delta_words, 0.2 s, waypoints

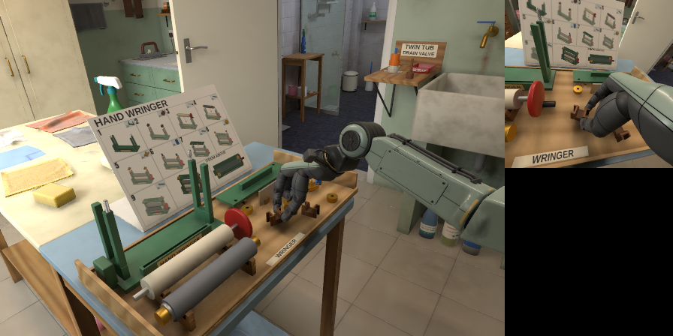R 52 456 679, -37 91 -17, -40 0 91, 7, tips 19 36 148, 21 73 150, 8 52 85, -13 49 75. Base. Camera 1282, -2 45 89, 100 4 0

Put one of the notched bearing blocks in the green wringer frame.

R left 6 up 41 away 1 cw 6 close 7t502515495i502485495m500500496r500500497 B500500500
